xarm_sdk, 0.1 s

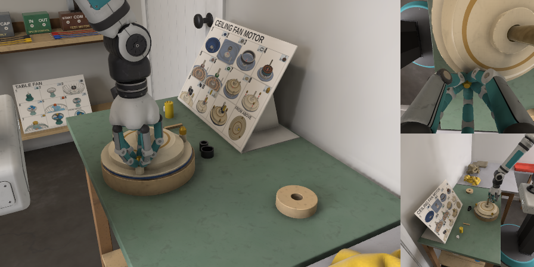R 382 57 87, 0 0 -100, 66 -75 0, 10, tips 0 -13 146, 12 -5 146, 7 10 146, -6 12 146, -13 -3 147. Base. Camera 197 -640 511, 38 80 -46, 90 -43 -1
arm.set_servo_cartesian([381.8, 57.3, 86.7, 180.0, -0.2, 41.6])
arm.set_gripper_position(55)
arm.move_thumb(0.0, -13.0, 146.2)
arm.move_index(12.1, -5.2, 145.6)
arm.move_middle(7.5, 10.1, 146.1)
arm.move_ring(-6.5, 12.0, 146.2)
arm.move_little(-13.0, -3.3, 146.5)
base.move(0.0, 0.0, 0.0)

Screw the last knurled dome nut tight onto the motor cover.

arm.set_servo_cartesian([380.8, 56.9, 87.8, 179.9, -0.1, 21.7])
arm.set_gripper_position(0)
arm.move_thumb(0.0, 5.2, 134.3)
arm.move_index(-9.9, 6.8, 128.6)
arm.move_middle(-8.5, -10.8, 128.7)
arm.move_ring(4.1, -12.9, 128.2)
arm.move_little(14.0, 2.9, 127.5)
